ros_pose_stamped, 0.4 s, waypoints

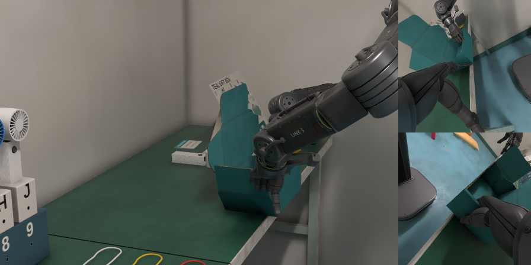R 408 -119 823, 1 -19 -98, -8 98 -19, 1, tips 13 47 102, 17 60 104, 3 60 103, -10 61 102, -23 63 92. L 337 262 886, 2 -2 -100, -42 91 -3, 81, tips 12 31 89, 17 -110 90, 4 -111 91, -11 -111 88, -26 -105 70. Base. Camera -1 1522 1369, 36 -90 -24, -93 -37 -1
right_pose: {position: {x: 0.4078, y: -0.1187, z: 0.8230}, orientation: {x: -0.043, y: 0.995, z: -0.095, w: 0.002}}
right_gripper: {position: 0.0008}
right_thumb: {thumb_x: 0.0130, thumb_y: 0.0468, thumb_z: 0.1023}
right_index: {index_x: 0.0172, index_y: 0.0604, index_z: 0.1037}
right_middle: {middle_x: 0.0032, middle_y: 0.0600, middle_z: 0.1033}
right_ring: {ring_x: -0.0104, ring_y: 0.0615, ring_z: 0.1018}
right_little: {little_x: -0.0230, little_y: 0.0627, little_z: 0.0920}
left_pose: {position: {x: 0.3368, y: 0.2619, z: 0.8861}, orientation: {x: -0.213, y: 0.977, z: -0.013, w: 0.009}}
left_gripper: {position: 0.0806}
left_thumb: {thumb_x: 0.0124, thumb_y: 0.0314, thumb_z: 0.0887}
left_index: {index_x: 0.0174, index_y: -0.1100, index_z: 0.0896}
left_middle: {middle_x: 0.0037, middle_y: -0.1107, middle_z: 0.0905}
left_ring: {ring_x: -0.0107, ring_y: -0.1110, ring_z: 0.0880}
left_little: {little_x: -0.0259, little_y: -0.1054, little_z: 0.0696}
base: {forward: 0.0000, left: 0.0000, turn_left: 0.000}

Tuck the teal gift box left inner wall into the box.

right_pose: {position: {x: 0.4063, y: -0.1193, z: 0.8146}, orientation: {x: -0.045, y: 0.994, z: -0.101, w: 0.000}}
right_gripper: {position: 0.0000}
right_thumb: {thumb_x: 0.0191, thumb_y: 0.0799, thumb_z: 0.0779}
right_index: {index_x: 0.0171, index_y: 0.0454, index_z: 0.1004}
right_middle: {middle_x: 0.0033, middle_y: 0.0582, middle_z: 0.1030}
right_ring: {ring_x: -0.0103, ring_y: 0.0617, ring_z: 0.1018}
right_little: {little_x: -0.0231, little_y: 0.0631, little_z: 0.0920}
left_pose: {position: {x: 0.3791, y: 0.1934, z: 0.9150}, orientation: {x: -0.077, y: 0.993, z: -0.089, w: 0.008}}
left_gripper: {position: 0.0805}
left_thumb: {thumb_x: 0.0126, thumb_y: 0.0315, thumb_z: 0.0888}
left_index: {index_x: 0.0174, index_y: -0.1093, index_z: 0.0904}
left_middle: {middle_x: 0.0029, middle_y: -0.1116, middle_z: 0.0906}
left_ring: {ring_x: -0.0107, ring_y: -0.1111, ring_z: 0.0879}
left_little: {little_x: -0.0256, little_y: -0.1056, little_z: 0.0696}
base: {forward: 0.0000, left: -0.0001, turn_left: 0.000}
